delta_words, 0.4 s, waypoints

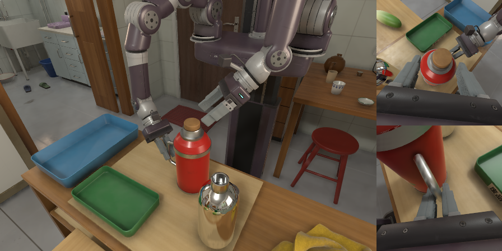R -79 531 579, 45 66 -59, -80 0 -61, 15. L 42 323 524, -74 68 -4, -5 0 100, 70. Base. Camera 627, -1 57 82, 100 2 0

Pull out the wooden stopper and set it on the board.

R right 0 tipaway 0 close 15 L left 42 down 32 away 6 tipaway 0 B500500500
